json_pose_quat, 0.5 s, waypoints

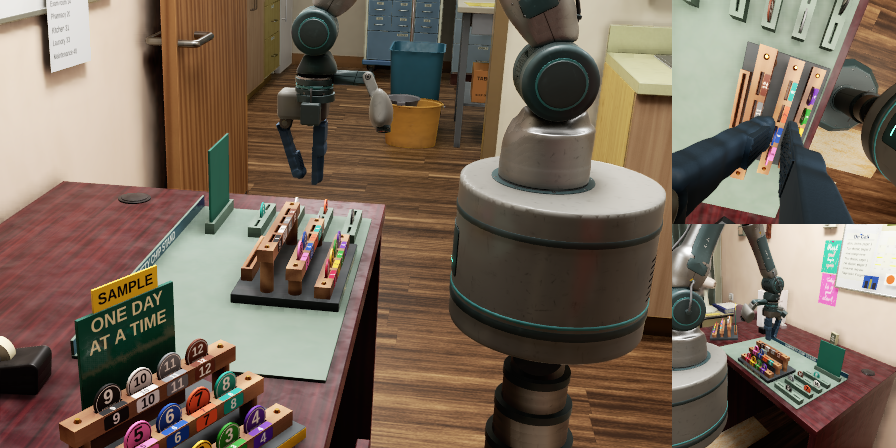R 414 97 183, 0 0 -100, -99 -17 0, 12. Base. Camera -34 1436 616, 27 -90 -35, -95 -30 3
{"arm": {"position": [0.414, 0.097, 0.183], "rotation": [0.000, 0.764, -0.645, -0.001], "gripper": 0.012}, "base": [0.000, 0.000, 0.000]}

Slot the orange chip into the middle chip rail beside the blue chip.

{"arm": {"position": [0.450, -0.082, 0.132], "rotation": [0.001, 0.764, -0.645, -0.001]}}
